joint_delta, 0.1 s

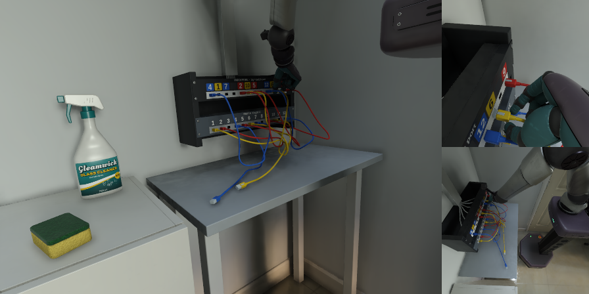R joints -32 54 -39 107 105 -15 12, 602 -116 1045, 61 -4 -79, -8 -100 -1, 4, tips 14 34 123, 16 62 125, 7 43 68, -10 41 61, -21 39 55. Torso joints 850. Base. Camera -40 586 1031, 82 -53 -20, -56 -83 -8

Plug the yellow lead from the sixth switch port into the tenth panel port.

R385602371527420579739503t501498501i500501500m500501503r500500502l500500502 B500500500
